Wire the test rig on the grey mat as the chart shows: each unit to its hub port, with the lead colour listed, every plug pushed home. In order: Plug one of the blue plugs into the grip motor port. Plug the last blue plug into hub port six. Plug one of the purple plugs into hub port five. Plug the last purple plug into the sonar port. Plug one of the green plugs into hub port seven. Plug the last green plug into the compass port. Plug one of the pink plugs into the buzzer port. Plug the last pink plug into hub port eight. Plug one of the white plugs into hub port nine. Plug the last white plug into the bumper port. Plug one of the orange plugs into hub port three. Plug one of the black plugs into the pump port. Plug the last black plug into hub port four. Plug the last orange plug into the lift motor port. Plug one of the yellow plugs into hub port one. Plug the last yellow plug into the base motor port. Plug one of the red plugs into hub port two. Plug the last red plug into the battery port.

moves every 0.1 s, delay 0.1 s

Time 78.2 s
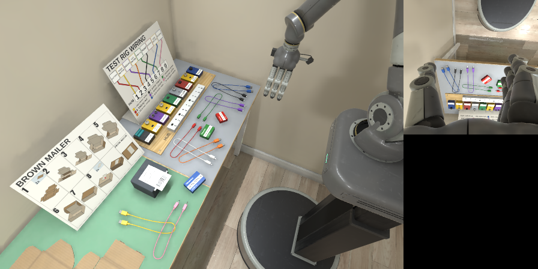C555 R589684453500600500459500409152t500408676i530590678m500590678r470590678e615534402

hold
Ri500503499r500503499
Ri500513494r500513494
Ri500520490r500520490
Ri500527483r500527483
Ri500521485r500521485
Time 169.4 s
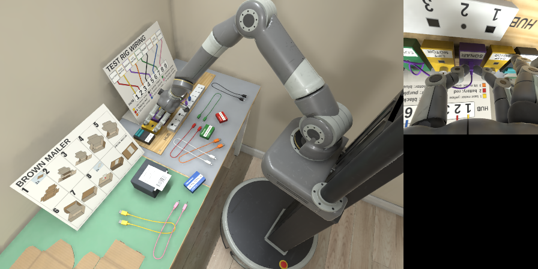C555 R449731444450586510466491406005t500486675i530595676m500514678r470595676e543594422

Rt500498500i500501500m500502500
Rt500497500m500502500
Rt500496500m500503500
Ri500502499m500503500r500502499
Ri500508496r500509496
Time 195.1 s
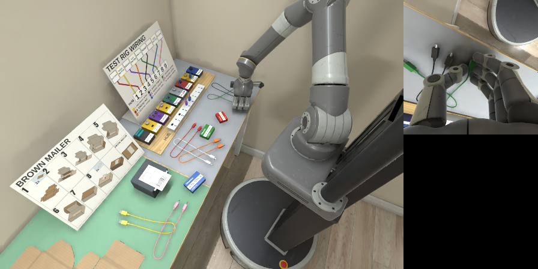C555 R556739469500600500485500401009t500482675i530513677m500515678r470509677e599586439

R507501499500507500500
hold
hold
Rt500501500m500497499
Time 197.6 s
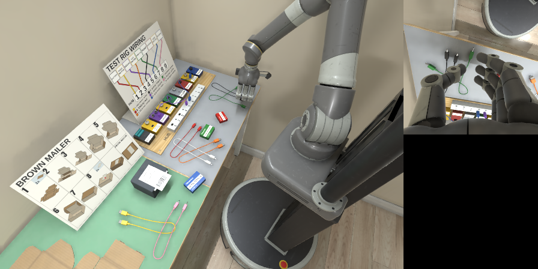C555 R558721469500600500476500403020t500477676i530520678m500521678r470520678e605575428

Rt500490504i500515504m500510503r500515504
Rt500469508i500548505m500532507r500548505
Rt500445504i500578493m500554503r500578494
Rt500441497i500582477m500555497r500582477
Rt500458493i500556475m500539493r500556475
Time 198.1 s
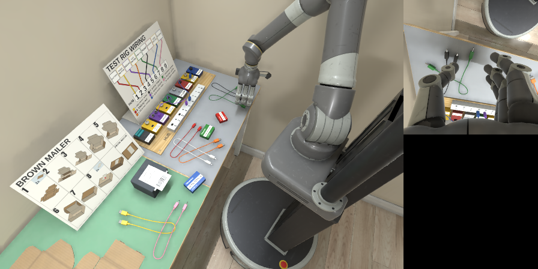C555 R558721469500600500476500403099t500440684i530582681m500562685r470582681e605575428

hold
Rt500490496i500511491r500511491
Rm500502499
R500501500500501500500t500501499m500496500
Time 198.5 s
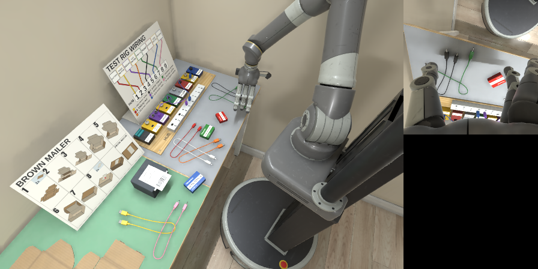C555 R558721469500600500476500403152t500409677i530623658m500590678r470623659e605575428

R500509500500508500500t500511499m500488500
R499517500500515500500m500489500
R499519500500516500500t500510499m500490499
R500516500501514499500t500508499m500490499
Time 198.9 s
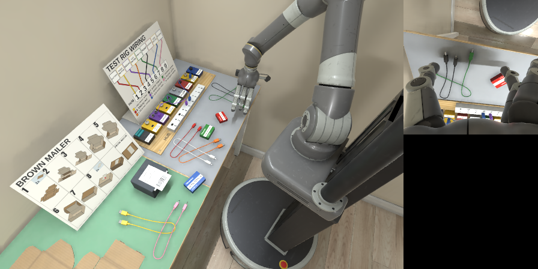C555 R558726469500600500462500408136t500419676i530625657m500578679r470625657e602578431

R501510499501508500500t500507500m500489500
R500503499500503500500t500507500m500488500
Rt500507500m500488500
Rt500507500m500488500
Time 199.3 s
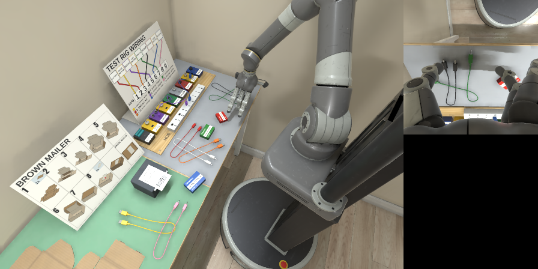C555 R558729469500600500452500412114t500427676i530625657m500564678r470625657e600579432

Rt500508500m500488500
Rt500508500m500488500
Rt500509500m500488500
Rt500509500m500488500
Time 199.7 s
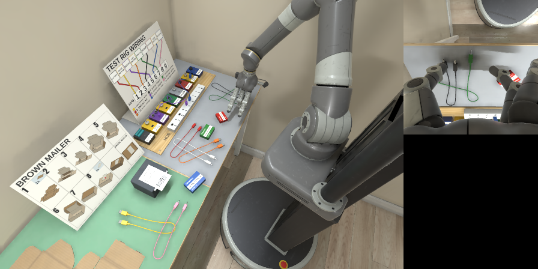C555 R558729469500600500452500412091t500436676i530625657m500550678r470625657e600579432

Rt500510500m500488500
Rt500510500m500488500
Rt500510500m500488500
Rt500511500m500488500
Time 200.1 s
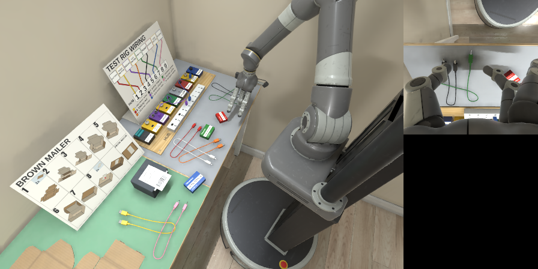C555 R558729469500600500452500412065t500446676i530625657m500535678r470625657e600579432

Rt500512500m500488500
Rt500512500m500495500
Rt500512500m500495500
Rt500513500m500496500
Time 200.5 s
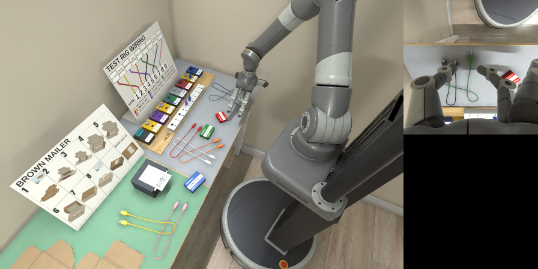C555 R558729469500600500452500412041t500459676i530625657m500524678r470625657e600579432

Rt500513500
Rt500513500
Rt500503499i500498502m500495499r500498502
Rt500503500i500499500m500500499r500501500
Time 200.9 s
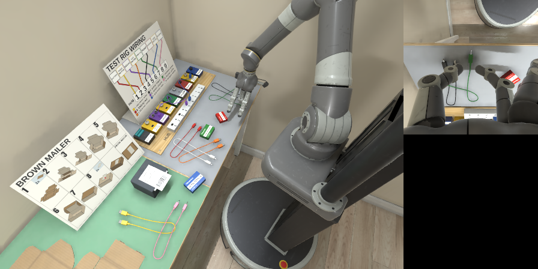C555 R558729469500600500452500412023t500474676i530625657m500520678r470625657e600579432

Rt500503500m500501500
Rt500504500i500501499
Ri500503497
Ri500503497
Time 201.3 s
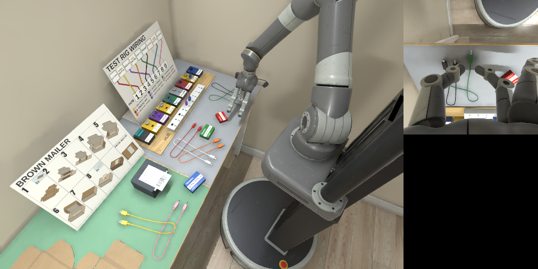C555 R558729469500600500452500412020t500477676i530621660m500520678r470624657e600579432

Ri500505496
Ri500503497
hold
R500500500500499500500i500505496
R500508500500495500500i500503497
R501517500500491500500
